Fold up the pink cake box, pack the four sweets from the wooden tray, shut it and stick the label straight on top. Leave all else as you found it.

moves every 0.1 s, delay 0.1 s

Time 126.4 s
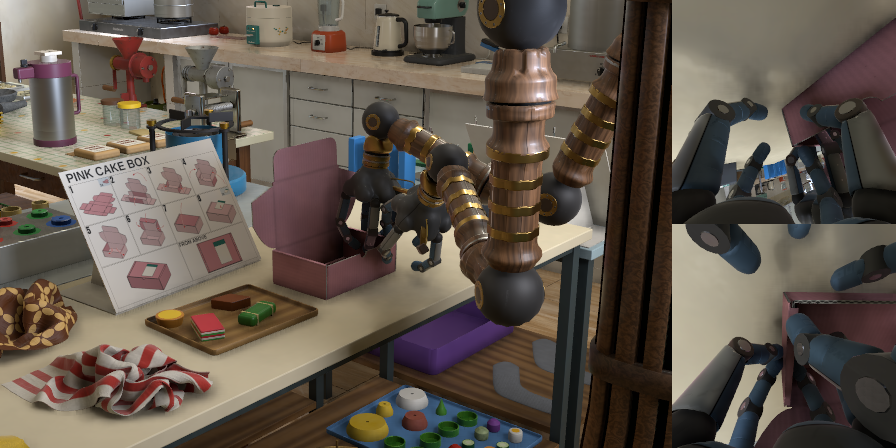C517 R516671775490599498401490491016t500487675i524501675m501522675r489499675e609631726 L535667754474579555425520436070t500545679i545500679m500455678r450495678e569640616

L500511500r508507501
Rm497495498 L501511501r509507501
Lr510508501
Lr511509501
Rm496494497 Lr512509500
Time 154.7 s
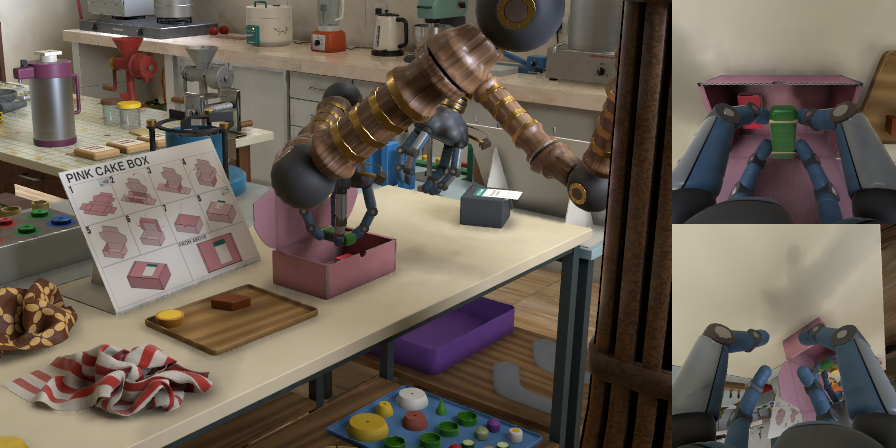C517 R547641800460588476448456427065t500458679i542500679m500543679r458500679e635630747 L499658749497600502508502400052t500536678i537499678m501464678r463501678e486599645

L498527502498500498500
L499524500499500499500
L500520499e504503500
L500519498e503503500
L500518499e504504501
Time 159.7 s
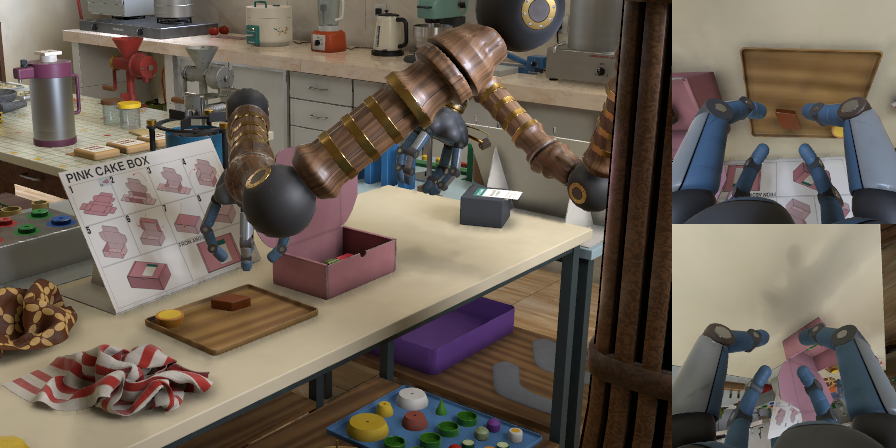C517 R547641800460588476448456427065t500458679i542500679m500543679r458500679e635630747 L453652699498600503505503400075t500547678i547500678m500453678r453500679e478595597

L445501475499503499500e489482495
L448501475499503499500e489483497
L458499479e490485500
L471500486499501501500
L485499493
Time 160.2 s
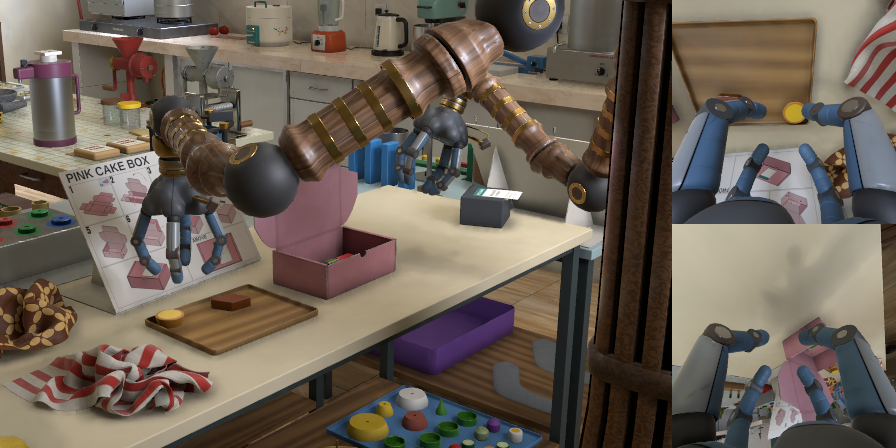C517 R547641799460588476448457427065t500458679i542500679m500543679r458500679e635630747 L424653686501600501500501400075t500547678i547500678m500453678r453500679e472586593

hold
L502498500500500501500
hold
hold
hold
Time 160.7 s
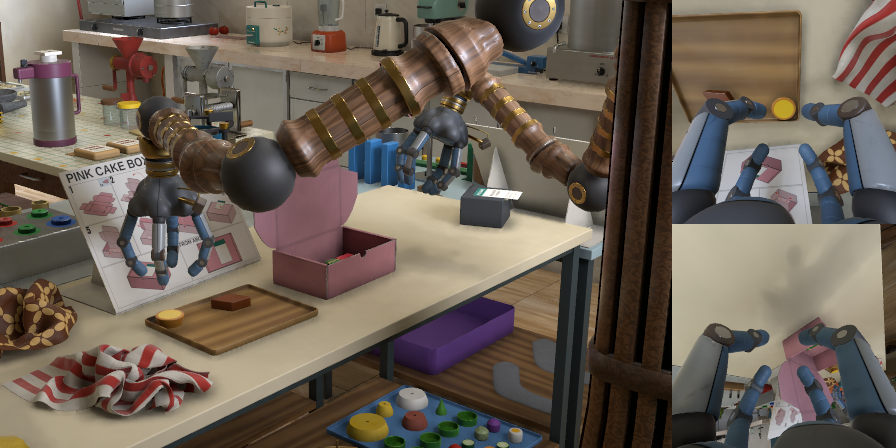C517 R547641799460588476448457427065t500458679i542500679m500543679r458500679e635630747 L420653684500600500500500400075t500547678i547500678m500453678r453500679e472585593

hold
hold
hold
L502499501
L503499501
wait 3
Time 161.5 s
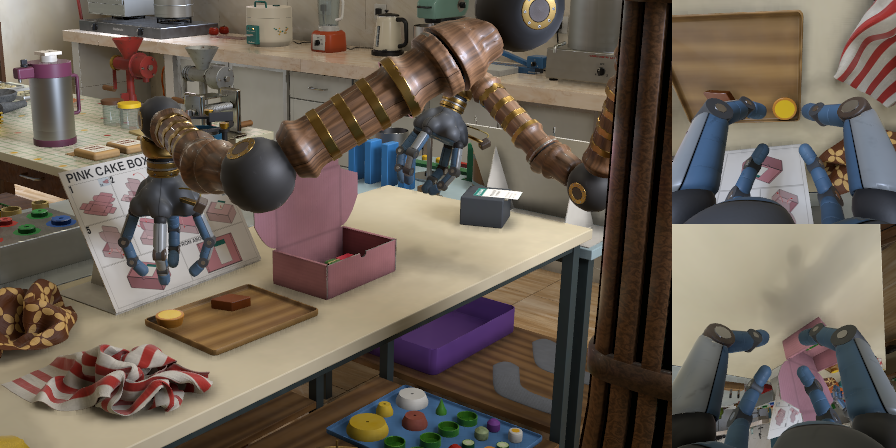C517 R547641800460588476448457427065t500458679i542500679m500543679r458500679e635630747 L420653684500600500500500400075t500547678i547500678m500453678r453500679e472585593

L501515500t500496500i496500500m500504500r504500500
L501532500
L502536500t500496500m500504500r504500500
L502532499t500499500i498500500
L502528499t500496499i493500498m500507498r507500498e503507507
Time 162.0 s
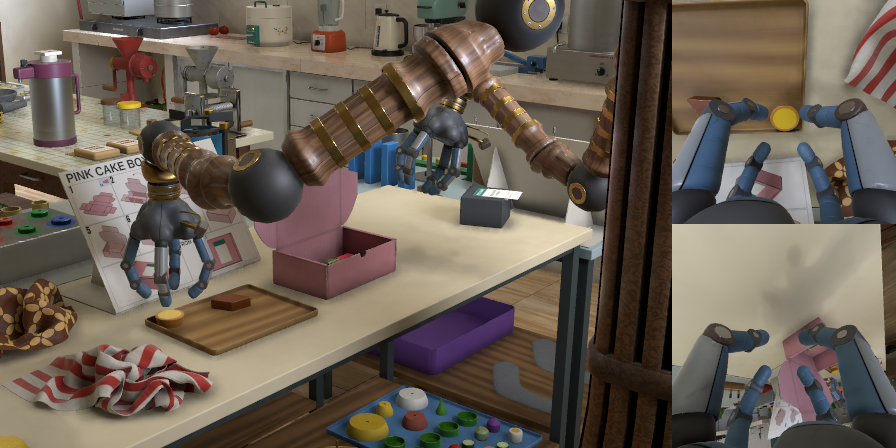C517 R547641800460588476448457427065t500458679i542500679m500543679r458500679e635630747 L420666684501600500500500400067t500543678i544500678m500456678r456500678e474590595

L502523500t500500501i499500500m500501500r501500500
L507512500t500497499i496500499m500504499r504500499
L512504499t500501500i503500501m500497501r498500501
L511502499i502500501m500498501
L507505499t500501501
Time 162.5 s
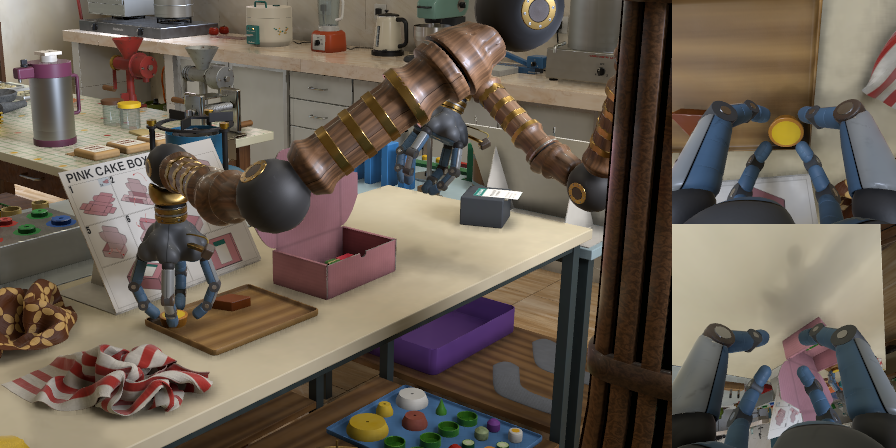C517 R547641800460588476448457427065t500458679i542500679m500543679r458500679e635630747 L424675684500600500500500400063t500541678i541500678m500459678r459500678e477594595

L504504499
hold
L501499500
Lt500497500i498500500m500502500r502500500
Lt500495500i496500500m500505500r504500500
Lt500495500i496500500
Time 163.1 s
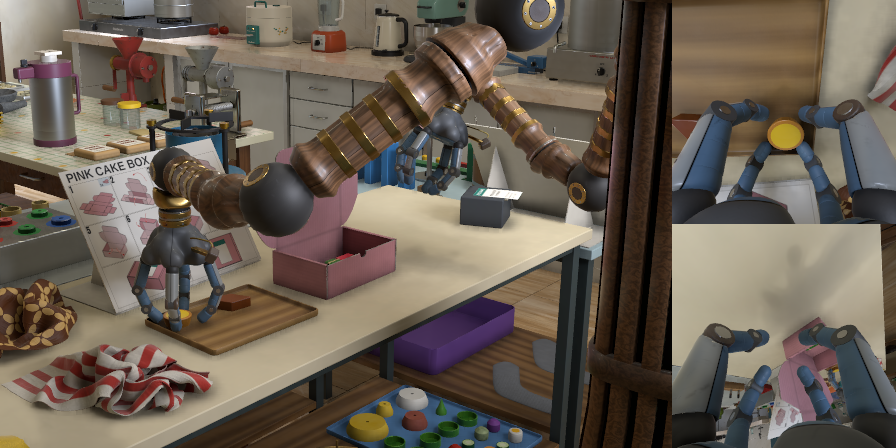C517 R547641800460588476448457427065t500458679i542500679m500543679r458500679e635630747 L425676684500600500500500400064t500541679i542500679m500458679r458500678e478595595

Lt500495500i496500500m500505500r504500500
Lt500495500i496500500m500505500r504500500
Lt500495500i496500500m500505500r504500500
Lt500499500i496500500m500501500r504500500
Lt500501499i495500500m500500499r499500500
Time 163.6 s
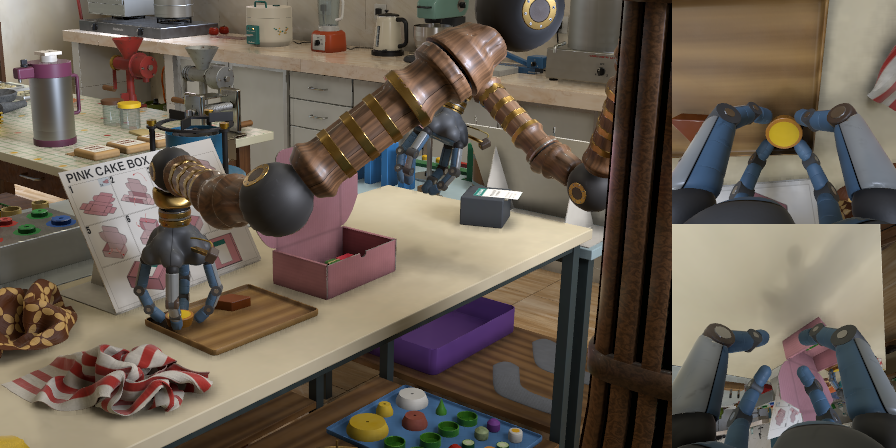C517 R547641800460588476448457427065t500458679i542500679m500543679r458500679e635630747 L425676684500600500500500400050t500534679i536500679m500464679r464500679e478595595

Lt500498499i499500500m500502499r501500500
Lt500494498i496500498m500508498r506500498
Lt500491497i492500496m500512496r512500496
Lt500490497i489500495m500514495r513500495
hold
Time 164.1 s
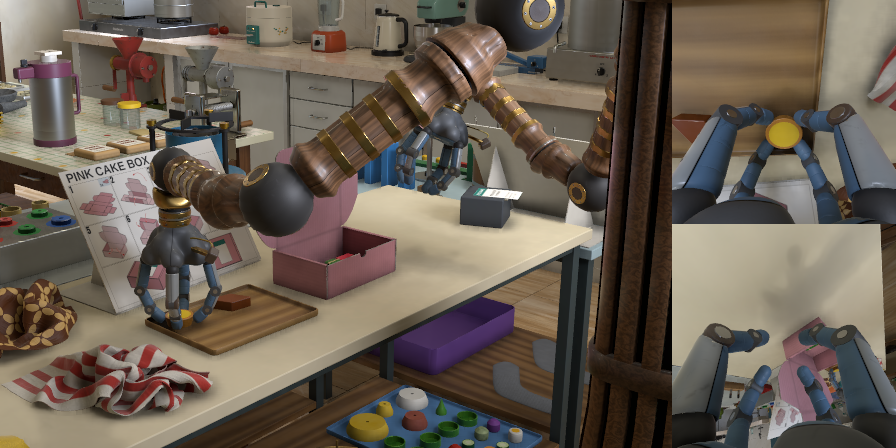C517 R547641800460588476448457427065t500458679i542500679m500543679r458500679e635630747 L425676684500600500500500400049t500533679i534500678m500465679r465500679e478595595

Lm499513495r512501495
hold
hold
L501487500
L501475500
L501463499
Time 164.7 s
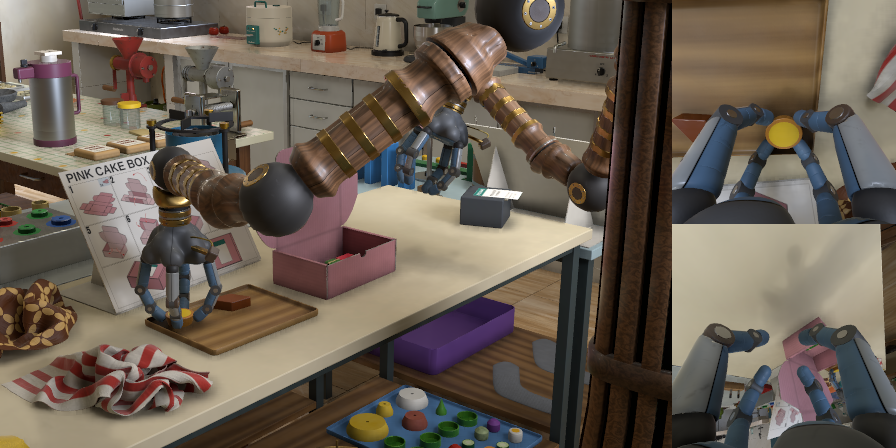C517 R547641800460588476448457427065t500458679i542500679m500543679r458500679e635630747 L425674684500600500500500400048t500533679i533500678m500465679r465499679e478594594

L504457501
L514461507e492488500
L528471514500499500500e496495502
L541482520501498501500e502505506
L550491525501497501500e507512510
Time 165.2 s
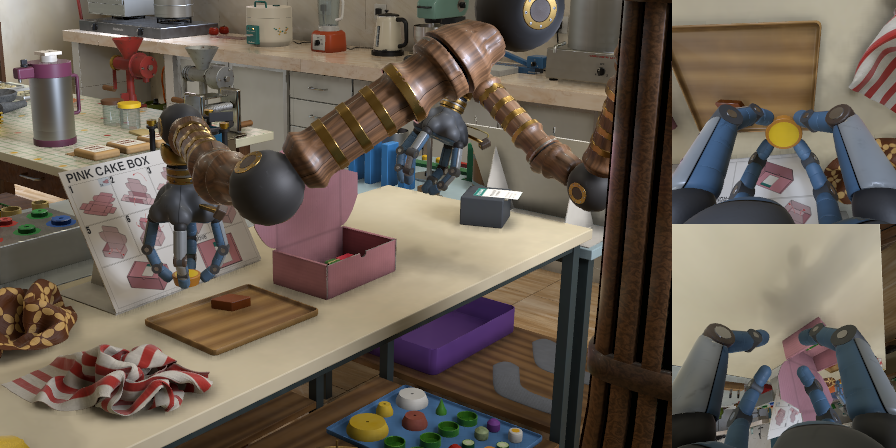C517 R547641799460588476448457427065t500458679i542500679m500543679r458500679e635630747 L430655687499600501500501400048t500533679i533500678m500465679r465500679e475590592

L554494526501497501500e507514514
L554495527501497500500e507514517
L552495528501497500500e506513521
L551496529501498501500e506511525
L548498533e504509531
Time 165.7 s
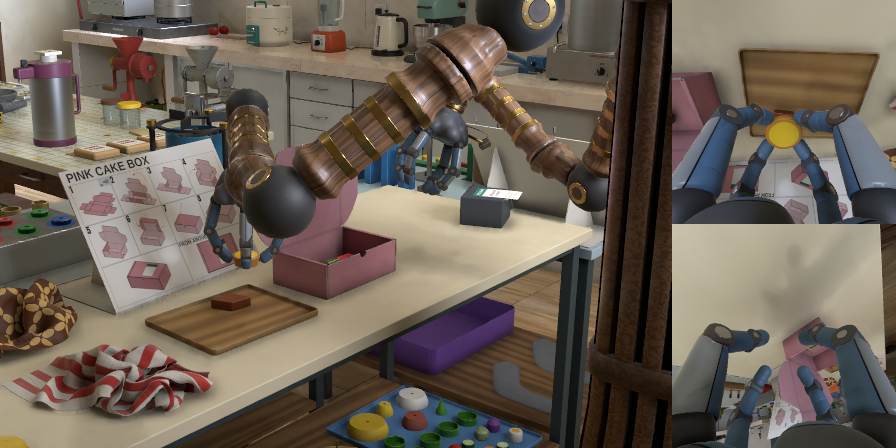C517 R547641800460588476448457427065t500458679i542500679m500543679r458500679e635630747 L458652702497600503506503400048t500533679i533500678m500465679r465500679e479597598

L544500538501499500500e503507538
L539502543e502504544
L536503546e503501548
L535503547e505499549
L535503545e506498548
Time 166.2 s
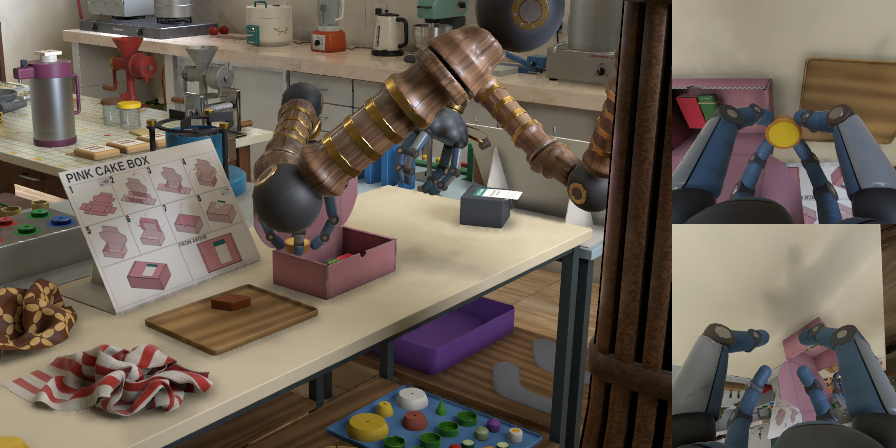C517 R547641800460588476448457427065t500458679i542500679m500543679r458500679e635630747 L481652724496600503508503400048t500533679i533500678m500465679r465500679e481600619

L528502537e506498539
L520501526e505498527
L510500512
Lt500491496m498513495
L499499498
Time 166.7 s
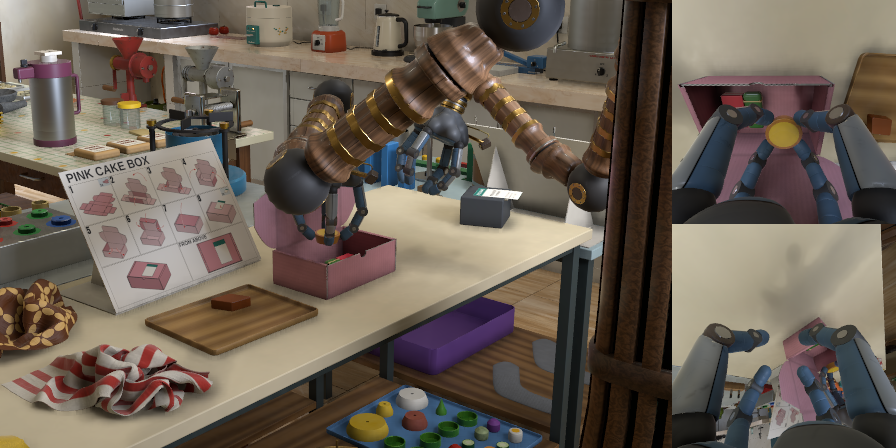C517 R547641800460588476448456427065t500458679i542500679m500543679r458500679e635630747 L495654742496600503508503400048t500533679i533500678m500465679r465500679e484599637

hold
hold
hold
hold
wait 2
L499499498
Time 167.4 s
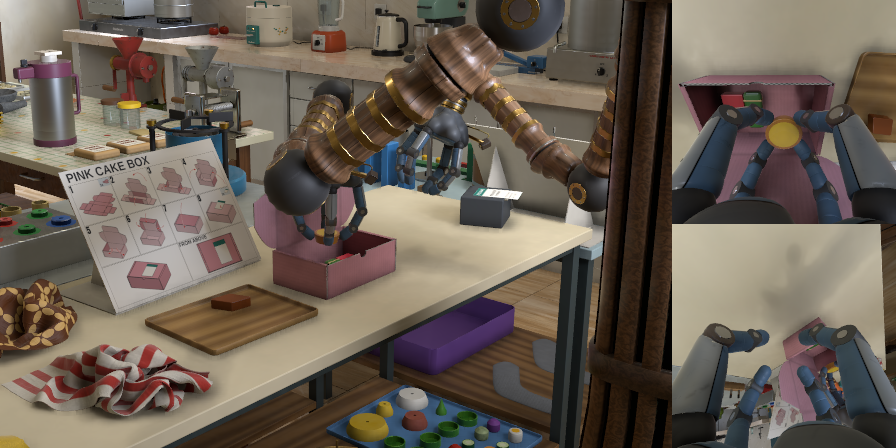C517 R547641800460588476448456427065t500458679i542500679m500543679r458500679e635630747 L494654742496600504508504400048t500532679i533500678m500465679r465500679e484599637

hold
hold
hold
L498513501499500500500
L496527503499500499500
L496530504
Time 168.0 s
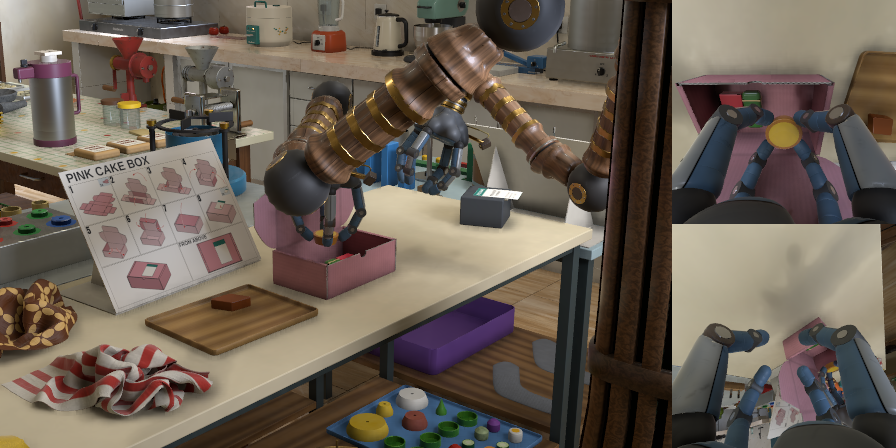C517 R547641800460588476448456427065t500458679i542500679m500543679r458500679e635630747 L493656742496600503508503400048t500532679i533500678m500465679r465500679e484600637

L496527503500500499500
L498524501
L500521500e504503502
L501520499
L500518498
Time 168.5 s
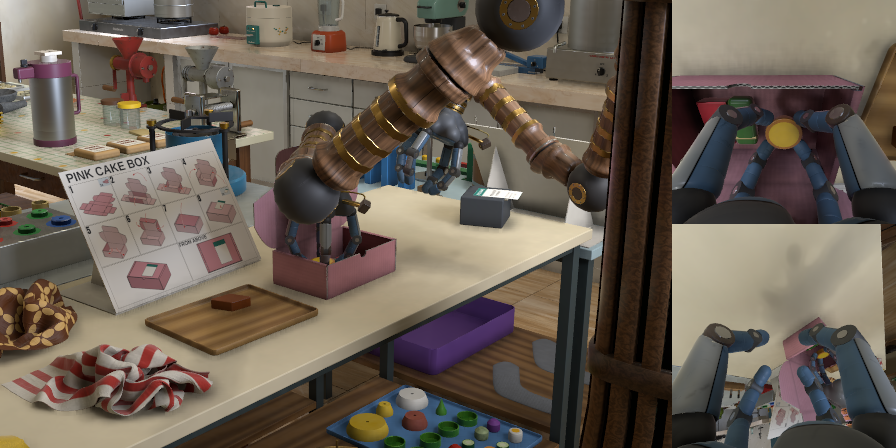C517 R547641800460588476448456427065t500458679i542500679m500543679r458500679e635630747 L492672744498600502508502400048t500532679i533500678m500465679r465500679e488604638

L500511498
Lt500494497i493500497m499510496r510500496
Lt500498499i498500499m500503499r503500499
L501499499t500501500i501500500m500499500r499500500
Lt500501500i501500500m500499500r499500500
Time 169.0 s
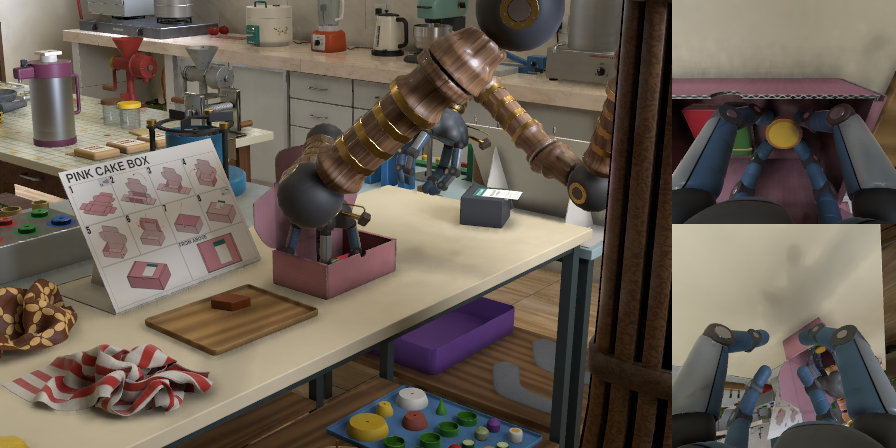C517 R547641800460588476448456427065t500458679i542500679m500543679r458500679e635630747 L492677743498600502508502400050t500534679i534500678m500464679r464500679e489605637

Lt500502500i502500500m500498500r498500500
Lt500502500i502500500m500498500r498500500
Lt500505500i504500500m500496500r496500500
Lm500497500
Lm500499500r499500500
hold
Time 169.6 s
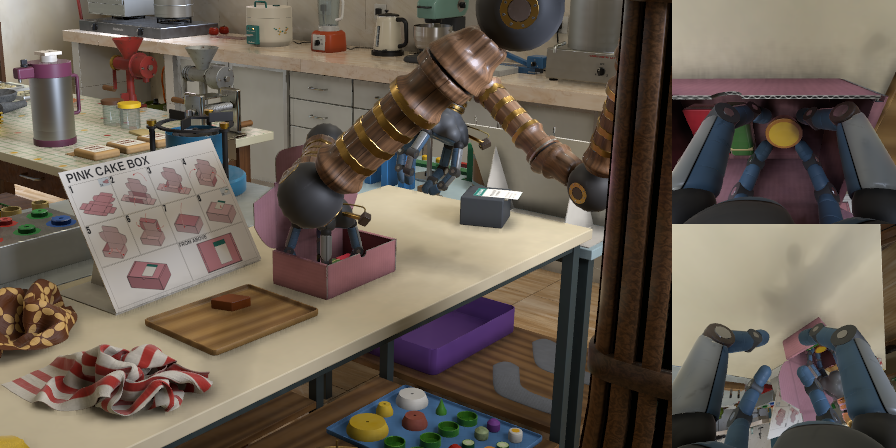C517 R547641800460588476448456427065t500458679i542500679m500543679r458500679e635630747 L492677744498600502508502400059t500539679i538500678m500460679r460500679e489605637

L500499499501500501500i502500501
L499498500505499506500
L498497501509499512500
L498496501512500514500
L498496501512500514500t500497500i497499500m500504500r503500500e503508480
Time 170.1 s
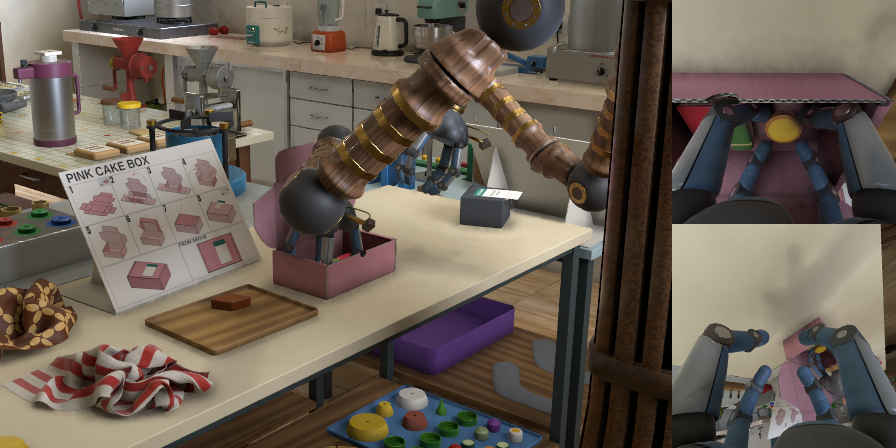C517 R547641800460588476448456427065t500458679i542500679m500543679r458500679e635630747 L491676744486598511508513401060t500540679i540501679m500460679r460500679e490607634

L498497502511500513500t500497499i497499499m500504499r503500499e502506485
L497498502509500511500t500494498i492500497m500508497r508500497
L497498502508500510500t500491496i488500495m500512495r512500495
L497498502508500510500t500492497i488500496m500511496r511500496
L497499502509500510500
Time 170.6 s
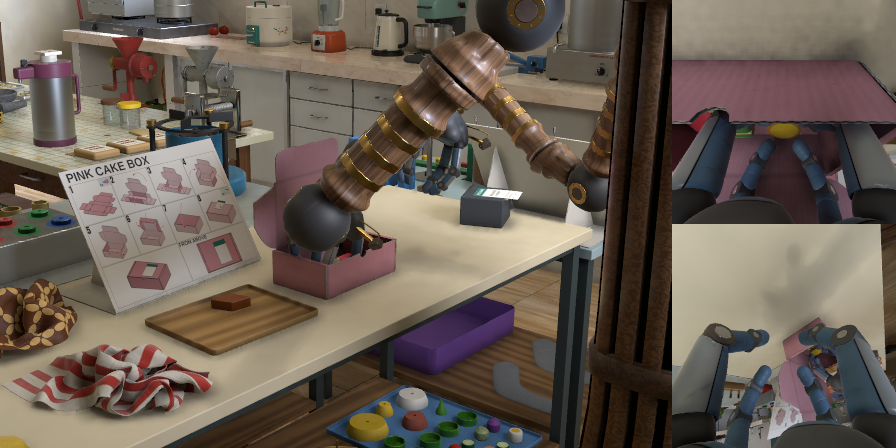C517 R547641800460588476448456427065t500458679i542500679m500543679r458500679e635630747 L488674747465589529503532405041t500531676i530500676m500471676r470500676e492611625

L497498502508500509500t500506502i506500503m500494503r493500503
L498499500505500505500t500503502i504500502m500497502r497500502
Lt500505503i508500504m500492504r492500504
hold
hold
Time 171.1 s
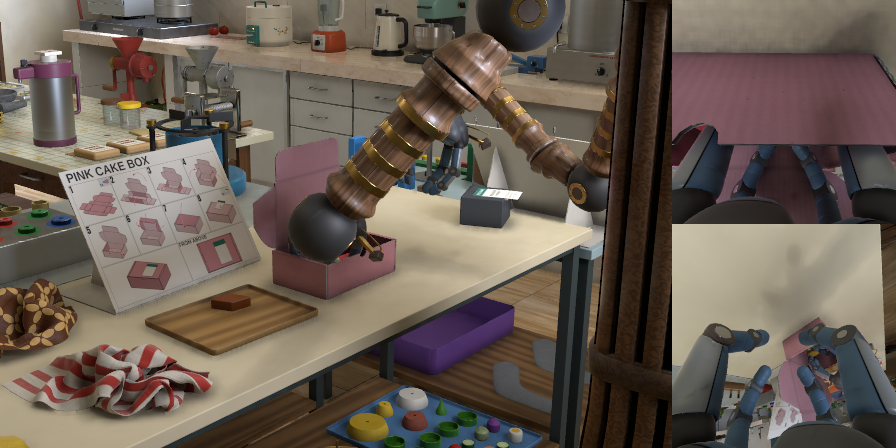C517 R547641800460588476448456427065t500458679i542500679m500543679r458500679e635630747 L487674748457582537499541409046t500534678i532500678m500468678r467500678e494613620

hold
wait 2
L507481495493500493500
L513462490485500484500e483481523
L514451488482500480500e479475531
L510450486482500479500t500503500i503500500m500497500r497500500e481475530
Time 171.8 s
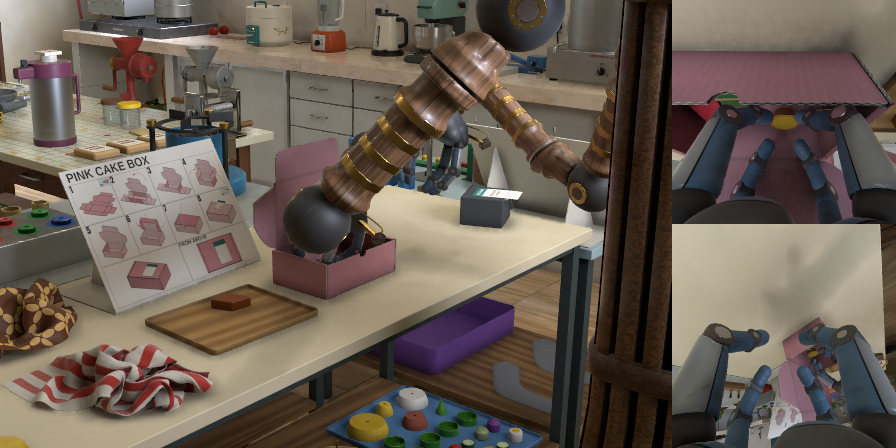C517 R547641800460588476448456427065t500458679i542500679m500543679r458500679e635630747 L490666745466590528503531405049t500535679i534500679m500466679r465500679e491610624

L496463475486500483500t500508500i509500500m500491500r492500500e485482509
L481479462491500489500t500508500m500491500r492500500e488490485
L470491453494500493500e491496467
L464497449496501496500e493498460
L462500450497502497500e494497459
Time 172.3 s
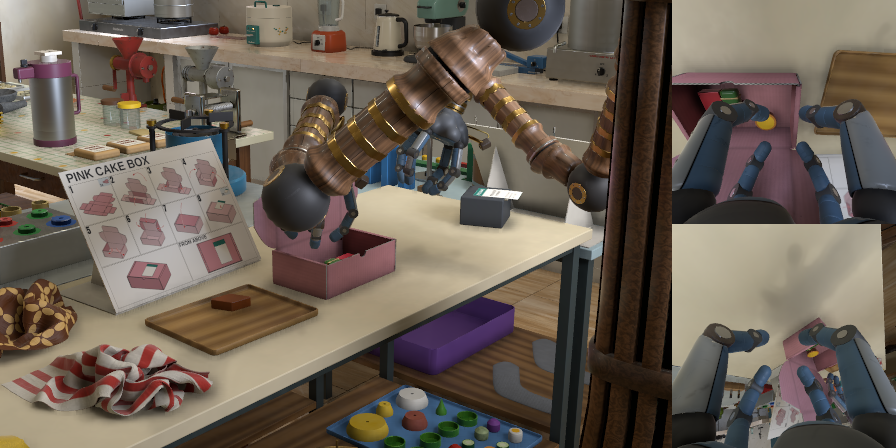C517 R547641800460588476448456427065t500458679i542500679m500543679r458500679e635630747 L485650729491599507508508401066t500543679i543500679m500457679r458500679e483602622

L463500455497503497500e494493464
L463500465496509498500
L463501475496516498500
L464502485497523498500
L464501491497527499500
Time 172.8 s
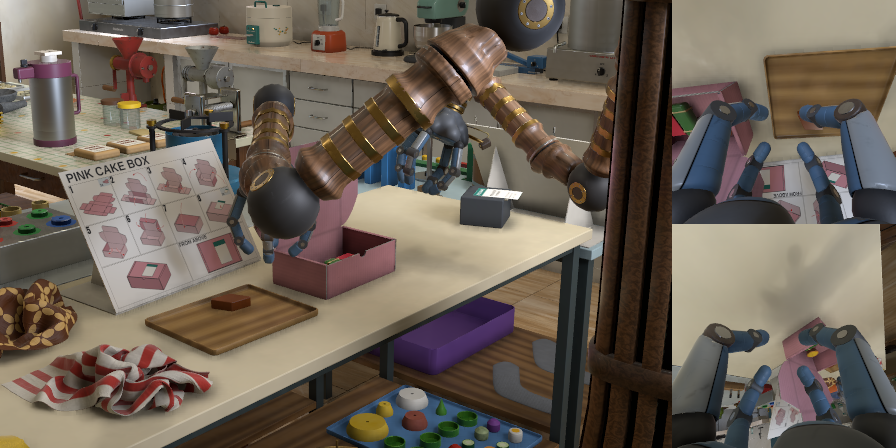C517 R547641800460588476448456427065t500458679i542500679m500543679r458500679e635630747 L465651708497600503493503400067t500543679i543500679m500456679r457500679e479598603

L465501494497529499500
L468501495498528499500
L480500496499517500500
hold
hold
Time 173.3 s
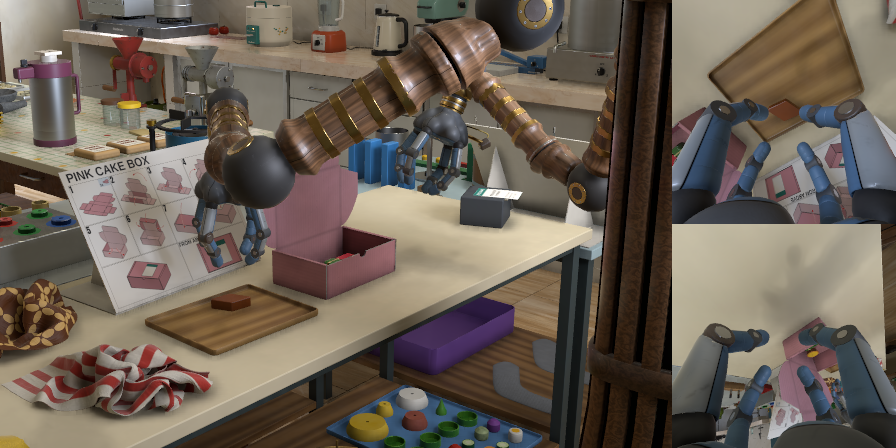C517 R546641800460588476448457427065t500458679i542500679m500543679r458500679e635630747 L447652704500600499448499415067t500543679i543500679m500456679r457500679e471586603

hold
hold
hold
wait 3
L502499500
hold
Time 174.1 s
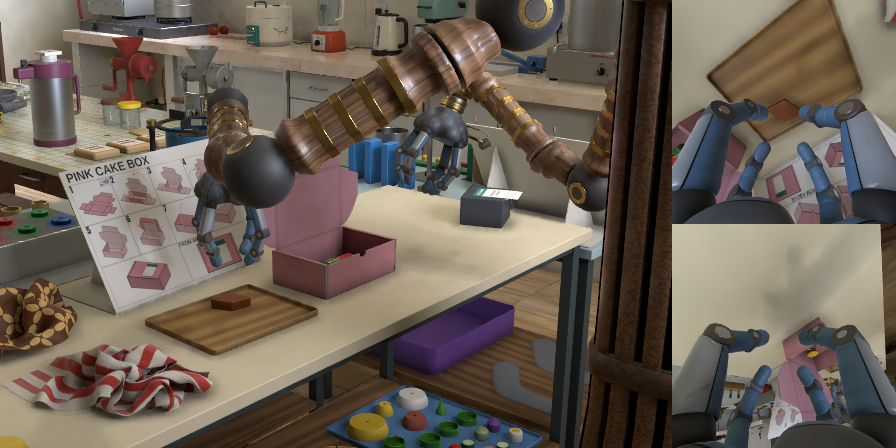C517 R547641800460588476448457427065t500458679i542500679m500543679r458500679e635630747 L448652704499600499448499414067t500543679i543500679m500456679r457500679e471586602

hold
L501499500
hold
L501502500500501500500
L501518501500503499500e501503504
L500535502501505499500e504508505
L500539502501505500500
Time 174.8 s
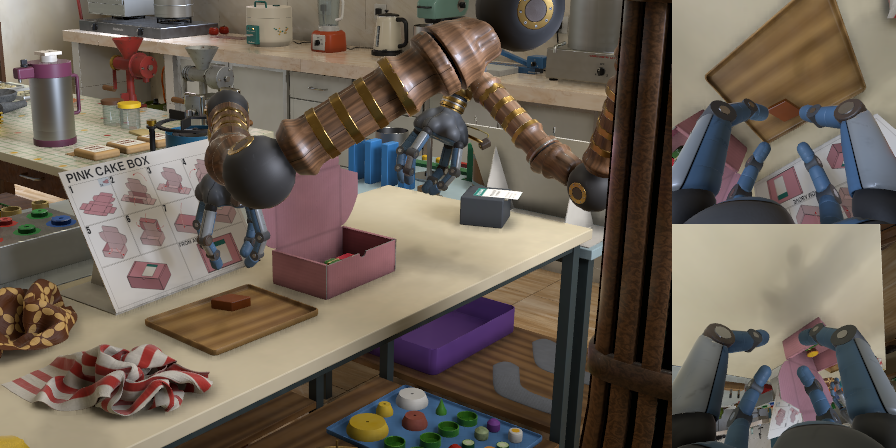C517 R547641800460588476448457427065t500458679i542500679m500543679r458500679e635630747 L448656704500600499446499416067t500543679i543500679m500456679r457500679e471587603

L501535501501504500500
L501531500
L501527500
L501515500500500501500
hold
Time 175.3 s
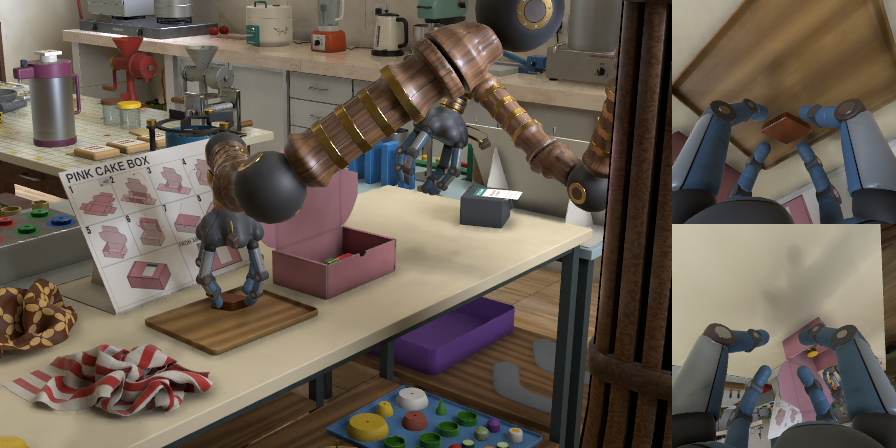C517 R547641800460588476448457427065t500458679i542500679m500543679r458500679e635630747 L447675705501600500442501419067t500543679i543500679m500456679r457500679e476593605

L501499499
Lt500497500i497500500m500503500r503500500
Lt500495500i495500500m500506500r505500500
Lt500495500i495500500
Lt500495500i494500500m500506500r505500500
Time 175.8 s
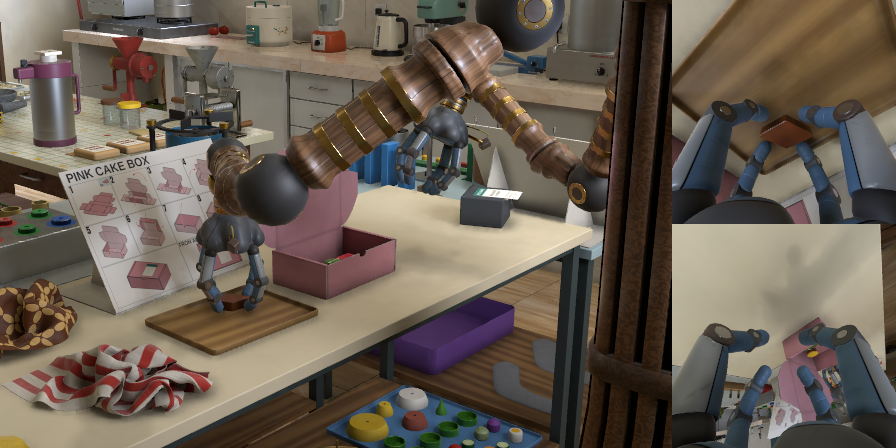C517 R547641800460588476448456427065t500458679i542500679m500543679r458500679e635630747 L448676705500600500442500419062t500541679i541500679m500459679r459500679e476594605

Lt500495500i494500500m500506500r505500500
Lt500495500i494500500m500506500r505500500
Lt500495500i494500500m500506500r505500500
Lt500495500i494500500m500506500r505500500
Lt500495500i494500500m500506500r506500500
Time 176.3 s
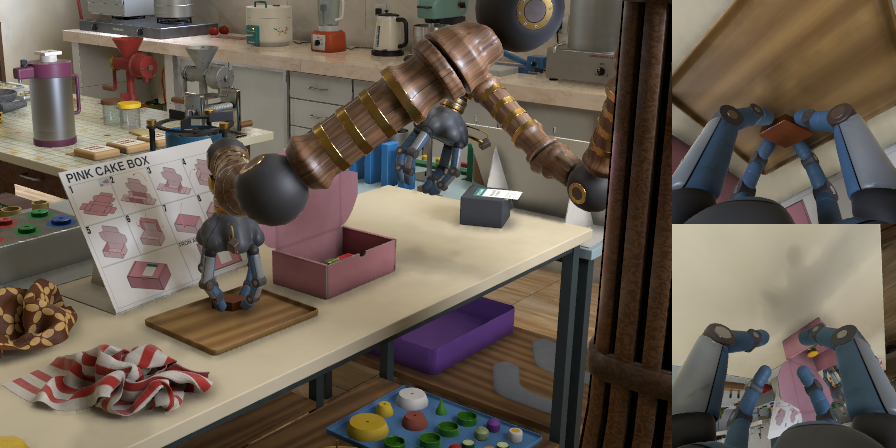C517 R547641800460588476448457427065t500458679i542500679m500543679r458500679e635630747 L448676705500600500442500419046t500533679i533500679m500467679r466500679e476594605

Lt500501500i494500500m500501500r501501500
Lt500497498i496500497m500506497r505501497
Lt500493497i492500495m500510495r509501495
Lt500490496i488500494m500514494r514500494
hold
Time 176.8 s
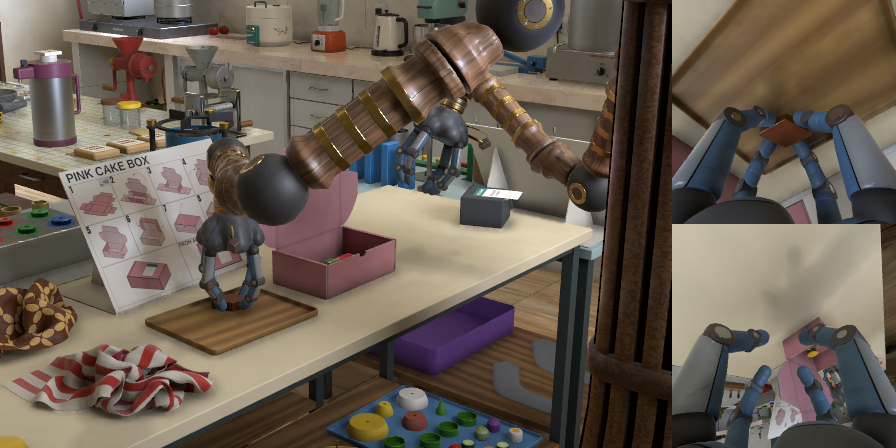C517 R547641800460588476448457427065t500458679i542500679m500543679r458500679e635630747 L448676705500600500442500419042t500532679i530500679m500470679r468500679e476594605

hold
hold
L501487500
L501474500
L501462499e490484499
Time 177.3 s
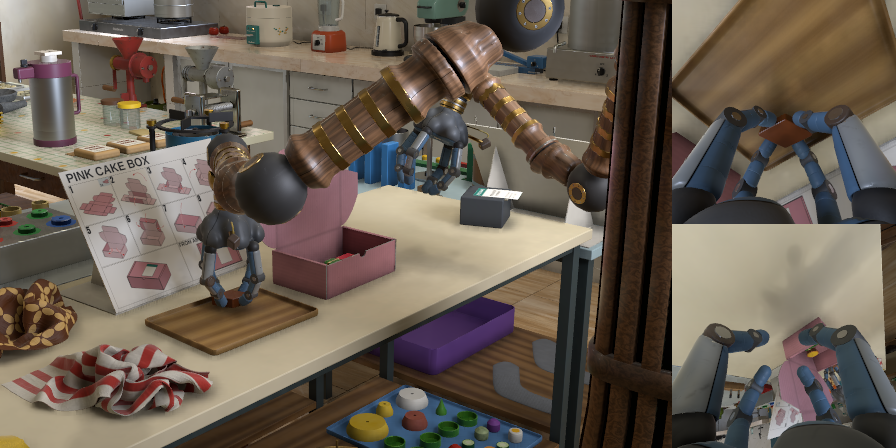C517 R547641800460588476448457427065t500458679i542500679m500543679r458500679e635630747 L448673705500600500442500419041t500531679i529500679m500470679r468500679e476593605

L503456499500498500500e489483499
L510461500500491500500e494491499
L519472501501483500500
L526482502501477501500
L531490502501473501500
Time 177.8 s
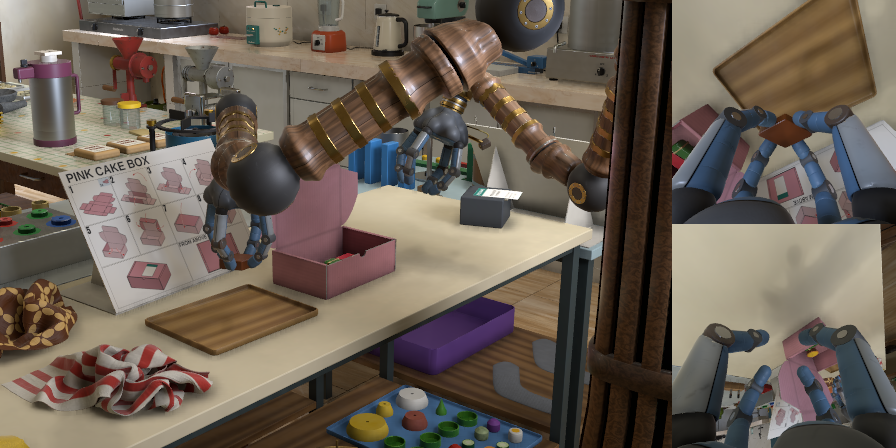C517 R547641800460588476448456427065t500458679i542500679m500543679r458500679e635630747 L453654706499600502457501409041t500531679i529500679m500470679r468500679e473589602

L534494504502471501500
L534495507502473501500
L535497516501479500500e511515518
L536499526500485500500e499501527
L536501537500492500500e492491537
